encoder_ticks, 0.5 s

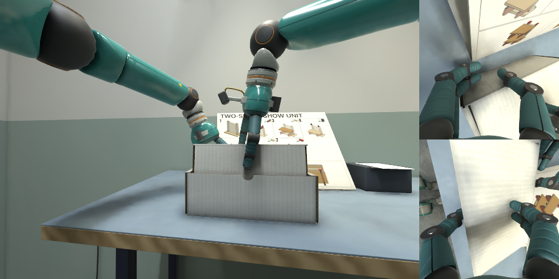R joints 129 47 -84 88 102 -75 67, 565 -3 120, 16 18 -97, 99 1 16, 80, tips 0 -51 146, 12 43 146, -12 48 146. L joints 124 42 -102 49 -45 65 -79, 695 69 69, 9 -42 -90, -23 -89 39, 28, tips 0 23 146, 12 -22 147, -12 -22 147. Torso joints 375. Base. Camera 182 15 151, 99 17 1, 17 -99 0
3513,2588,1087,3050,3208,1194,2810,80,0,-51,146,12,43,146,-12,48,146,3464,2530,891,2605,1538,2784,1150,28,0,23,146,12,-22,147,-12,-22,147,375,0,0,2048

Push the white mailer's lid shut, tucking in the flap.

3499,2572,1095,3007,3250,1166,2781,89,0,-54,146,12,53,146,-12,52,146,3464,2529,891,2602,1539,2786,1149,28,0,24,145,12,-22,147,-12,-21,147,374,0,0,2048
